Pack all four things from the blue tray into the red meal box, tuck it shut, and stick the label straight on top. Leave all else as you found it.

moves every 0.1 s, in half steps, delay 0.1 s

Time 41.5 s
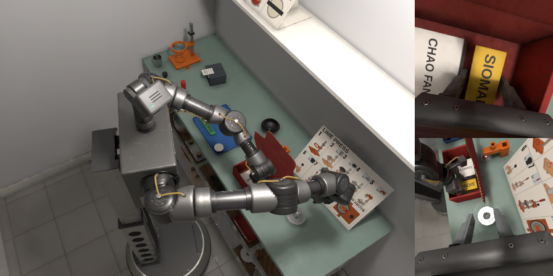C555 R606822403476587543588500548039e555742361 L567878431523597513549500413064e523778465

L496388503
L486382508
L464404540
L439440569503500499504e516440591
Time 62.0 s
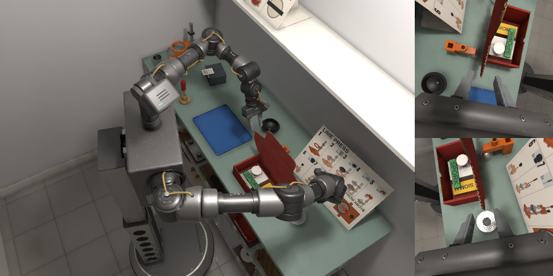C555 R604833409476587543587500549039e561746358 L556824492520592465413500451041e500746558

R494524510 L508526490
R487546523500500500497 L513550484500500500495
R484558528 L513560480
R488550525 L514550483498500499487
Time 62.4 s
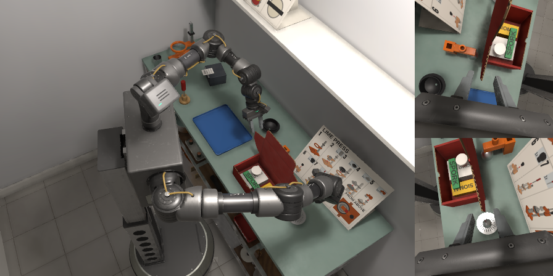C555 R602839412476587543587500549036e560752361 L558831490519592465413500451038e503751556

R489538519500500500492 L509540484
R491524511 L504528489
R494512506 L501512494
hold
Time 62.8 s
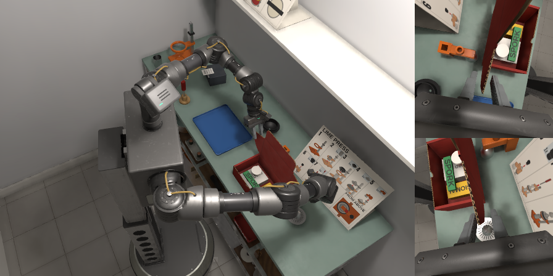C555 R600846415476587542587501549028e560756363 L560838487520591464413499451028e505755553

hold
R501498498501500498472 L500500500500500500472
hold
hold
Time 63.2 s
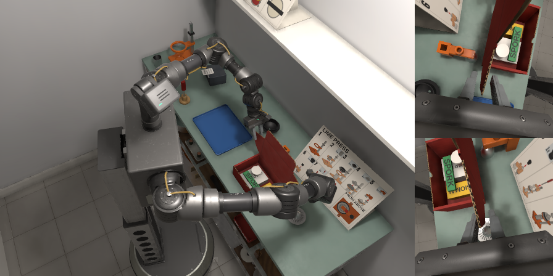C555 R600847415476587543587500549006e560756362 L560838487520591464413500451021e505756554

R500500500
L500498500
hold
hold
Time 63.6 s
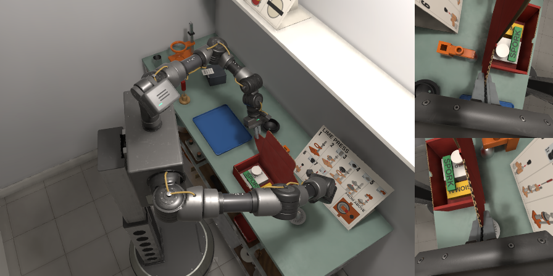C555 R600847415476587543587500549002e560756363 L560838487520591464413500451002e505756553

hold
hold
hold
L500496500
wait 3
R492500498498514499500 L495498497500486500500
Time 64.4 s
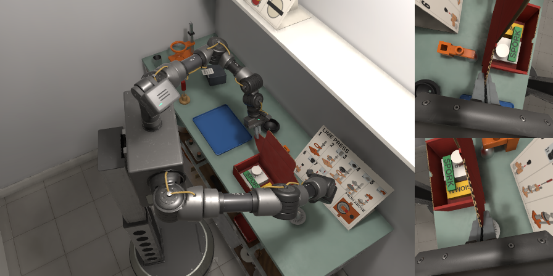C555 R600847415476587543587500549002e560756363 L560838487520591464413500451002e505755553

R485502494498530499500 L490498492500472500500
R477502492500544500500 L484498487500456500500
R472502489500554500500 L483496481500446500500
R467500493500560500500 L484498480500440500500
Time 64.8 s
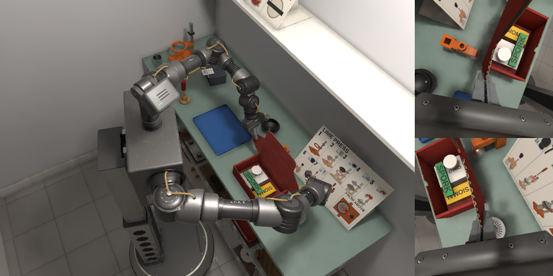C555 R596847414489588547597500523002e559756346 L557838485529591472429500429002e504757554

R468500496502562501500 L488498477499438502500e527502476
R468500500502564501500 L489500475499436502500e541500459
R468500505502562501500 L489500474499436502500e551496448
R467500509500562500500 L491500475499436502500e558492436
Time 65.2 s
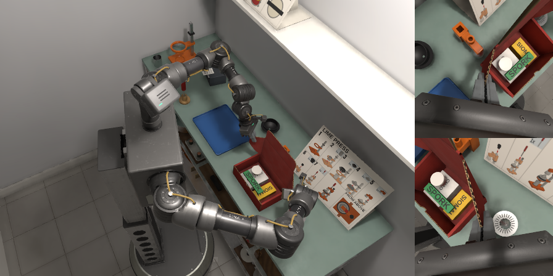C555 R590847414511587547598500478002e556760331 L555838481539591487467500406002e511758547

R468500512500562500500 L495500472499436502500e570474415
R472500514500562500500 L498500471499436502500e576452400
R472500517500562500500 L500500470499436502500e574436383
R475500520500562500500 L502500471499438502500e564424376
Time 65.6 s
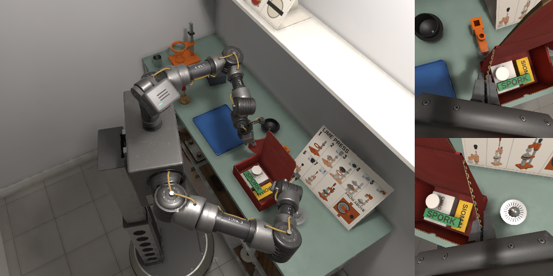C555 R584846417530588538578500437002e555764332 L555838476541591505513500401002e526749528

R477502524500560500500 L505500475499440502500
R481502526500556500500 L506498481500442500500e537444388
R485502526501548498500 L505500482500452500511e526452404
R488506514505530491500 L498504478497480496500
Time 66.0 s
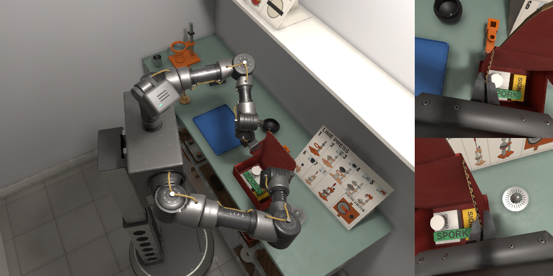C555 R580846421543587523547500412002e558766346 L556838471535591520550500413002e534738505

R487512502510510483500 L487510474492506493514
R485520494515500474500 L476516473488516489500
R483522493516498470500 L471520477487514486500
R485522494516500472500e483532452 L474522481487510486500
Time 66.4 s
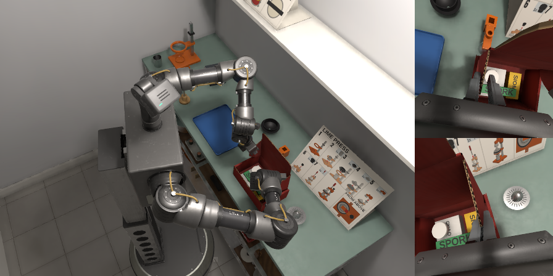C555 R577849421558577528543501410002e555774341 L552841467543590512545491411016e534741505

R486520497514498476500e490510472 L479520484488508489500
R489518499512498479500e505486503 L483518489490508490504
R488518500510498483500e516472537 L484518491491508491500
R491516500509498484500e520470564 L486518492493506492500
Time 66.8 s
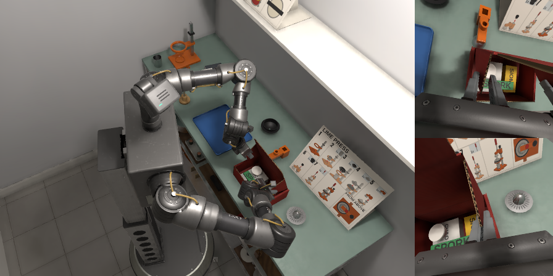C555 R575853420569563535542503409002e555773341 L548845464550587504539481410020e533747507

R493518501509498484500e506502556 L489516491492506493500
R494516499507498483500e486548529 L489516491492506493500
R493518496509498480500e467592507 L487518490491506491500
R494522494510498478500e453610502 L486522488490508490500
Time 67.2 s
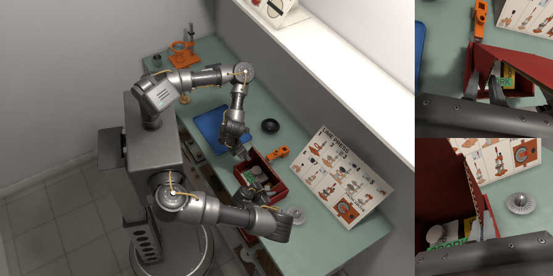C555 R574856419576552538543505410002e553780348 L546848463555584497534475410020e532753510

R497516494508498482500e462582506 L489518491493506492500e481546538
R499508497503500490500 Le489528524
hold
hold
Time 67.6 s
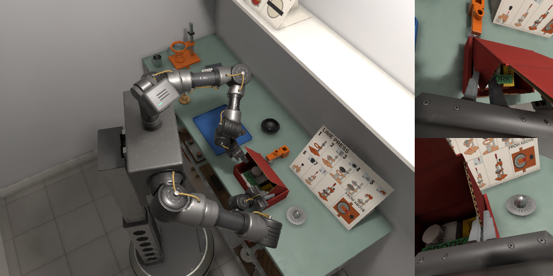C555 R574858418580544540543505410002e548790349 L544851462557582493531471409020e530759515

hold
L477482492498500499505
L450464491497496501507e532464413
L436452508493486505500e538424382
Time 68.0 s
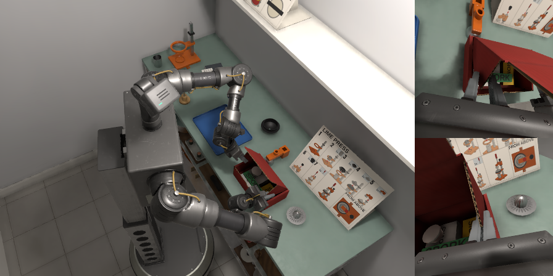C555 R574858419580544541543505410002e548790348 L540847461557582493532470410026e532756508

L439450535490472510507e527400389
L455448557483456518500e507398474
L473446565477444521510e484410562
L497446555473440524500e466416614
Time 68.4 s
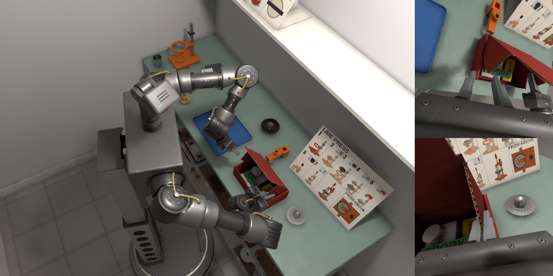C555 R574858418580544541543504410002e549790349 L530837469550587497557465426043e534738502

L513444542472438526511
L525442525472440526500
L529440518470440525511
L530444512471440523500
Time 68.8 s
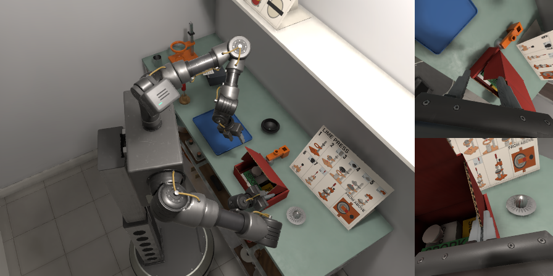C555 R574858418580544541543504410002e548790349 L534825476535594498587466465065e525722524

L532452504471440523505
L542456487471440523500
L552462467471442523500e488476505
L563474444473444524500
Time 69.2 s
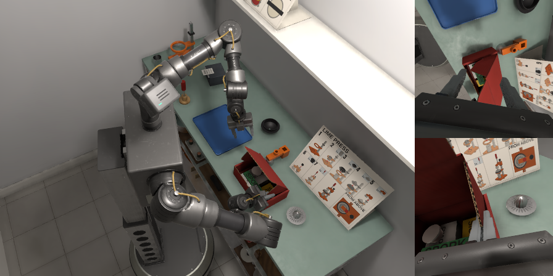C555 R574858419580544540543504410002e548790349 L542816474522597491597479511070e519716531

L570486422477448521500
L570498411478452520500
L565504412479456518500
L548516426485472510500
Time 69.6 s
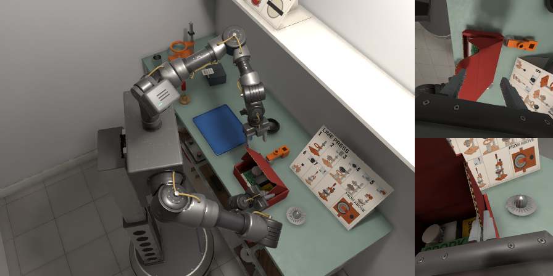C555 R574858418580544541543504410002e549790349 L556815457512597481589498545070e525720521

L530528441e528528449
L505528462500500496500
L488520477504500493500
L476520485505500491500
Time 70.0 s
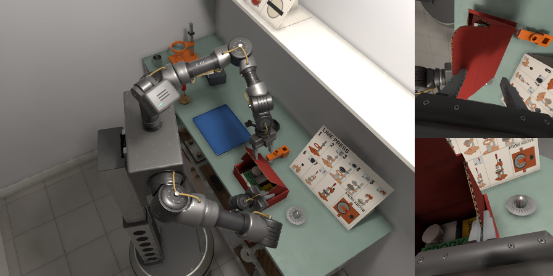C555 R574858418580544541544504410002e548790349 L559820448513597480587498550070e529724513

L476526486505500491500
L476536489505502491500
L482542492506502490500
L489546496506500490500
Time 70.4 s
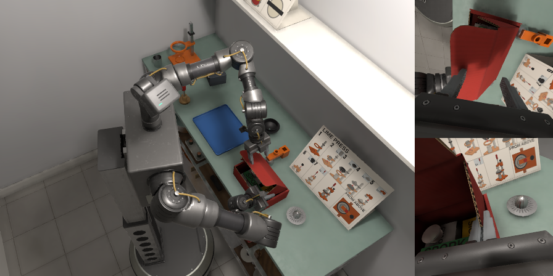C555 R574858419580543541544504410002e548791349 L555826446520597483587491549070e531727509

L496546500506500490500
L501542503506500490500e509524480
L504536505507502492500
L504522505
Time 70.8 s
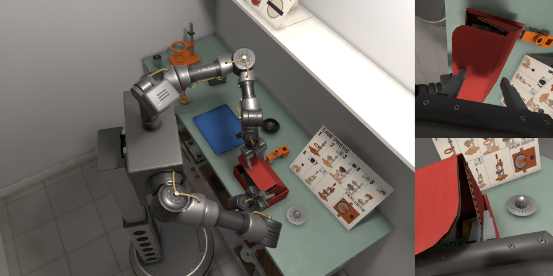C555 R574858419580543541544504410002e548790349 L555833446526596487586484549070e533732506

L503510504502500497500
L501504503501500498500
hold
L499504502
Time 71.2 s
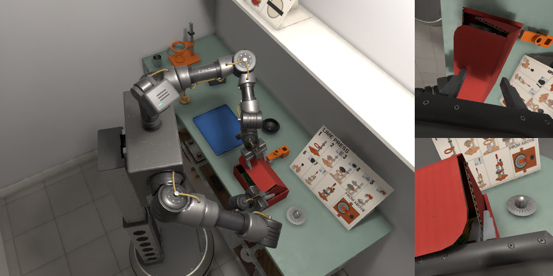C555 R574858419580544541544505410002e548790349 L555834446526596487586483549070e533733505

R499500502500500500516
hold
hold
hold
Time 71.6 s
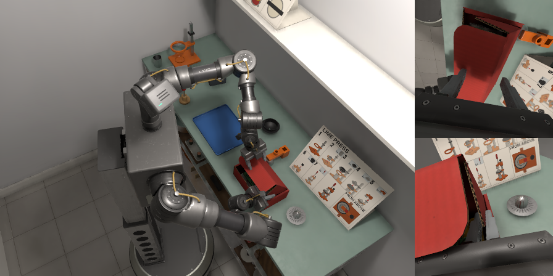C555 R574858419580543541544505410018e548790349 L555834446526596487586483549070e533733505

hold
hold
R486500492e492512489
R464498478499498502500e474536469
R455498457497496505500e473530437
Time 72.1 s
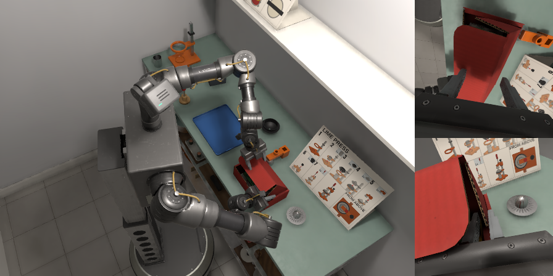C555 R572858418580544541544505410018e546793346 L555834446526596487586483549070e533733505

R473496437492496514500e486494405
R498492437491496520503e509444397
R518492451491494525500
R529494461492494527500
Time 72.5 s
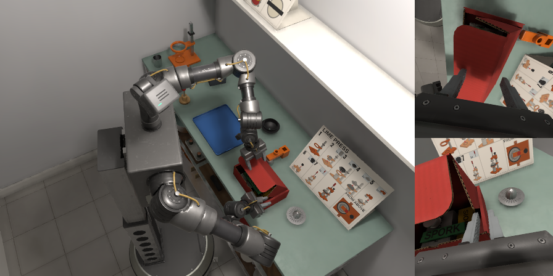C555 R568857407574554541546505411020e547785329 L554834445526596487586483549070e533733505

R533494461491494529500e529380448
R537492466489494528520e533376482
R552488485487494532500e538376521
R567482503485496535525e533394539
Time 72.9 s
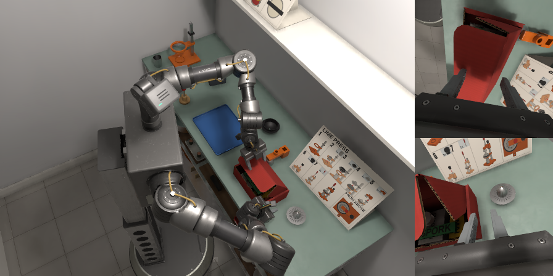C555 R574855400561568541549509413040e553762324 L554834445526596487586483549070e533733505

R582476513483496539500e524420536
R591470521482494540524e516452537
R596468528480494544500e519468561
R593466531480494544525e525468596
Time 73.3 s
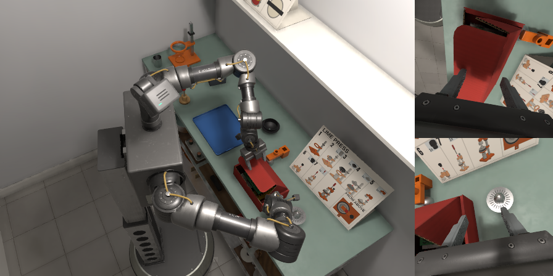C555 R591850404539585535550513414079e557751332 L555834445526596487586483549070e533733505

R578470545482492545500e521470626
R556476561482492545500e512484655
R525486578485494540500e500500669
R490498593490496526500e491508648
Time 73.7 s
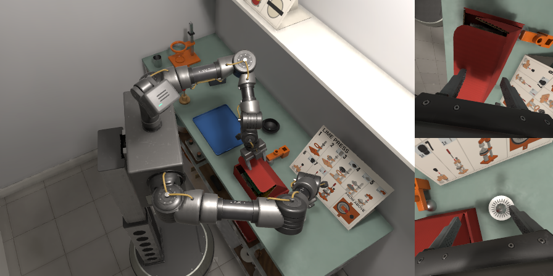C555 R605845413509596525549518415099e560747361 L555834446526596487586483549070e533733505

R461508599493496517500e482516618
R442516596493498512500
R437522593494498510500
R437526593496498511500
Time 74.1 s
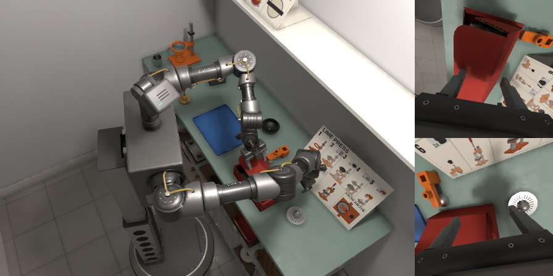C555 R597847433496598520549520415099e556751383 L555834446526596487586483549070e533733505

R442534584497498510500
R455548564497498505500
R472558542
R483568523499500502500
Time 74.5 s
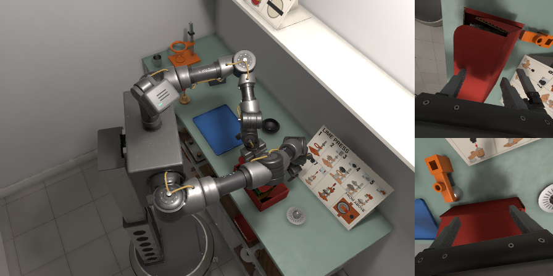C555 R587854449490598518549521415099e549760398 L555834446526596487586483549070e533733505

R489564512
R490554506
R490538501501500498500
R493520501
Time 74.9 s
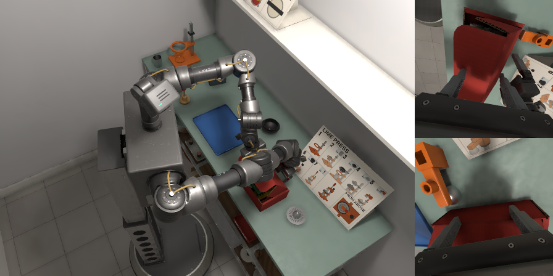C555 R584866451489598518549521415099e544770404 L555834446526596487586483549070e533733505

R497510498
hold
hold
L500516500501500498496
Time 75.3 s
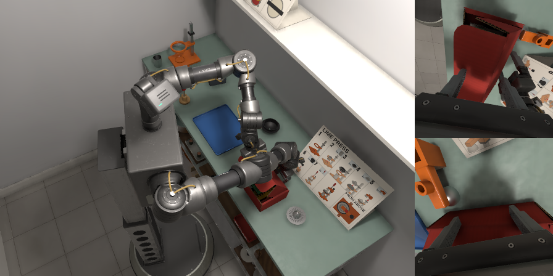C555 R584868451490598518549521415099e544771403 L555834446526596487586483549070e533733505

L499530497501500498491
L497540494500500500500
L496538495
L496538495
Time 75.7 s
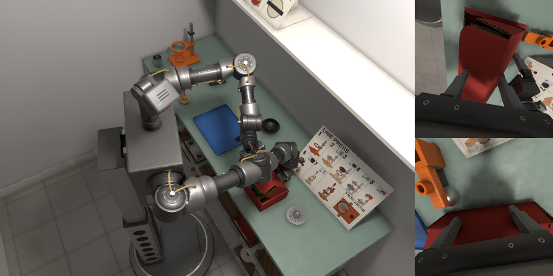C555 R584868451490598518549521415099e544771403 L554840445526596487586484549061e534738504

L497536498501500498503
L498532499502500497500
L500530500503500495500e503518486
L502526501504500493500
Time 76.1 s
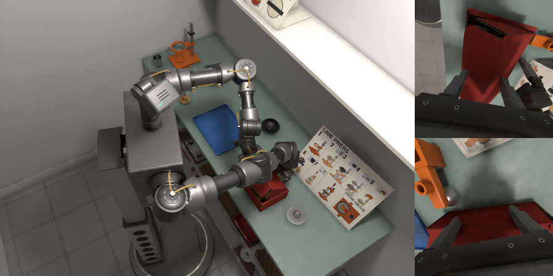C555 R584868451490598518549521415099e544771403 L553846444526596487586483549065e535743502

L503524502
L503524502504500493500
L502524501505500491503
L500524500506500490500
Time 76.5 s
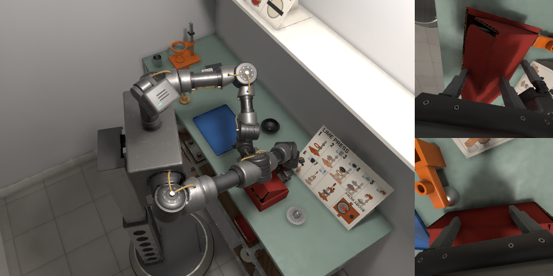C555 R584868451490598518548521415099e544771403 L552850444531595489585478549065e535747500

L500522500505500491504
L498520499504500493500
L500518500503500495500
L500516500505500496500
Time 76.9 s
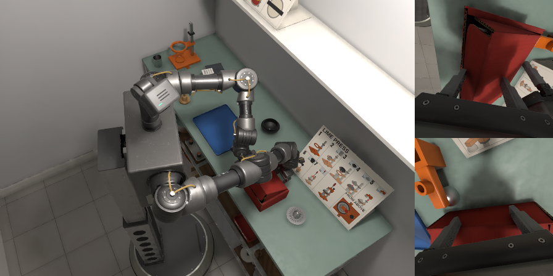C555 R584868451490598518548521415099e544771404 L552854444536593492583472548070e535750496

L500514500e499522497
L502512501501500498500e498518503
Le498512508
hold
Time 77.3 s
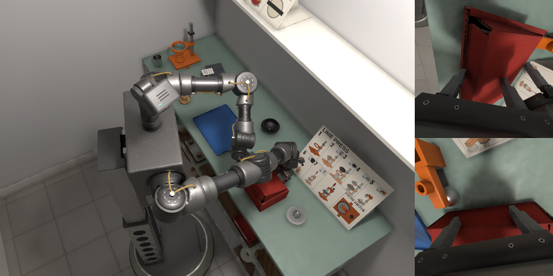C555 R584868451490598518549521415099e544771403 L551856443538592494582469548069e535753495

hold
L487500495493502512515
L474496485486500524530
L467496482483500531500
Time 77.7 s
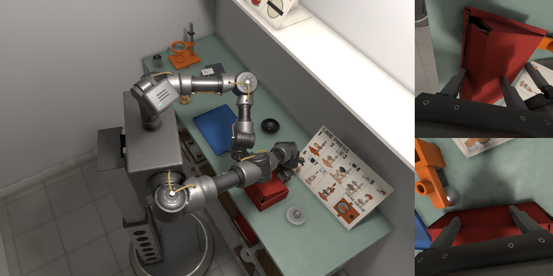C555 R584868451490598518549521415099e544771403 L550856443534594491584474548074e535752498

L469498483484500530500
L477504487485502526500
L483512490487502520500
L488520493490500513500
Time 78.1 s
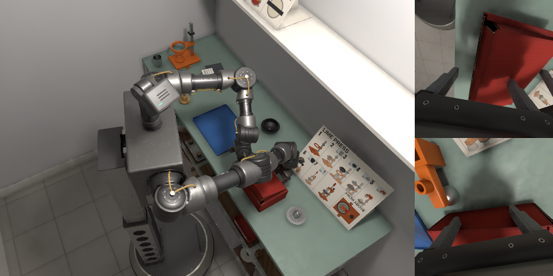C555 R584868451490598518549521415099e544771403 L545856440516597482587496549100e534754505

L488526493
L491524495e499516493
L493520496
L497518498
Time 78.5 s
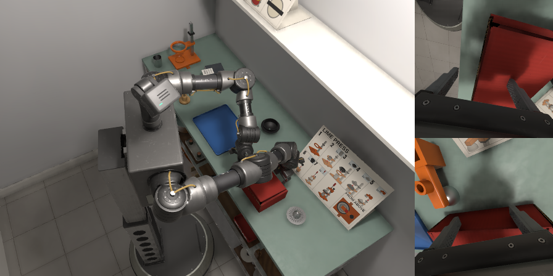C555 R584868451490598518549521415099e544771403 L543860439512597479587500550100e533757504

L497518498
hold
hold
hold
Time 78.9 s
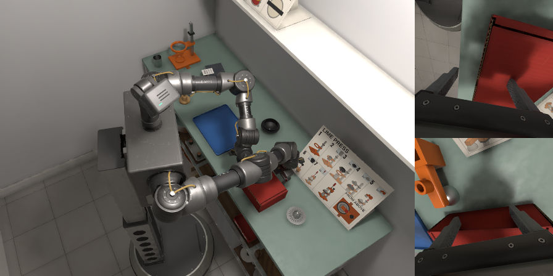C555 R584868451490598518549521415099e544771403 L543862438512597479587500550099e533759504

R505470498 L499470502
R511440492 L503436506502500497473
R512418470 L522412526511502476500e506420501
R497418448498500499475 L537412545522502457460e510412485
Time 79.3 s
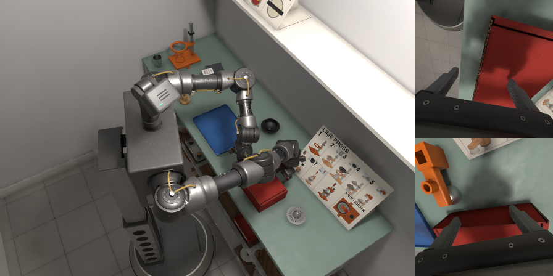C555 R585861450490598518549521415099e549761397 L544854440515597480587497550099e534751505

R471424436497500498500 L548412561528502442460e510416469
R446438433495500497460 L551416565530502437460
R427450434494500499460 L550422562529502440463
R420458435492500498460 L542432553524502449500
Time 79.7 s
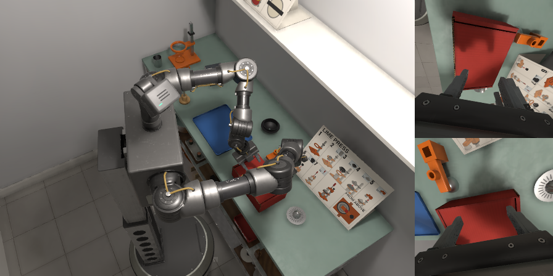C555 R578846438492598516549517415075e558747376 L553837452551586496578455544048e535736498

R418464438492500498460 L525460532513502468500
R417462436492500498460 L511484513
R419464437492500498461e504462447
R420464438492500498500e501460457
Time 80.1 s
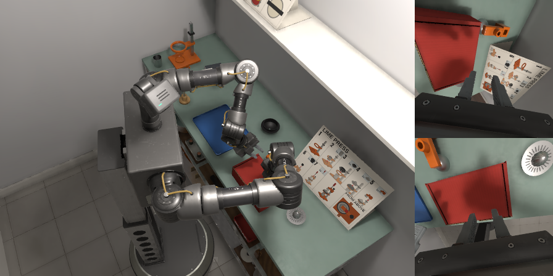C555 R562838425495599511549512414017e560739363 L558830457566575502569439539032e535733493

R426468443492500498500
R438474452494500499500 L500500500
R462486470
hold
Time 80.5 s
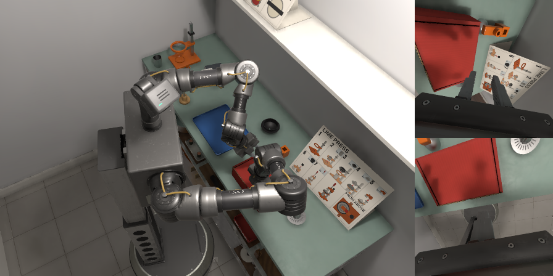C555 R548832415497600507550507414000e560734357 L558830457566575502569438539032e535733492

hold
hold
hold
R497500501
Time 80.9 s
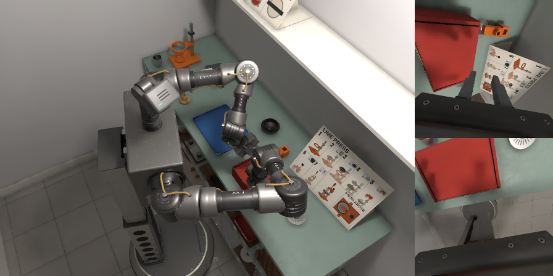C555 R547832414496600506550507413000e560734357 L558830457566575502569439539032e535733492

R496500500 L498500499
R496500500
hold
hold
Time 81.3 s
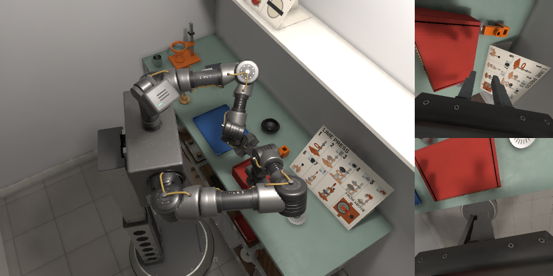C555 R547832414496600506550507413000e560734357 L558830457566575502569439539032e535733492

hold
B500500494
B500500482
L498500499 B500500469
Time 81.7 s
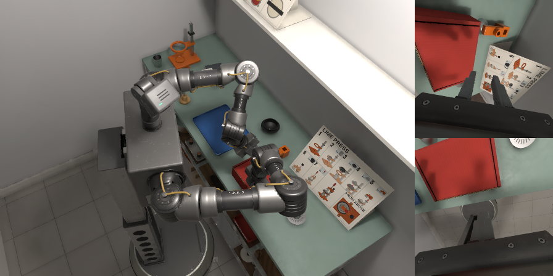C555 R547832413496600506549507413000e559734355 L558830456566575501569439538032e537733490

R500500496 L500500496 B500500457
B500500447
R500500496 B500500438
L499500497 B500500431
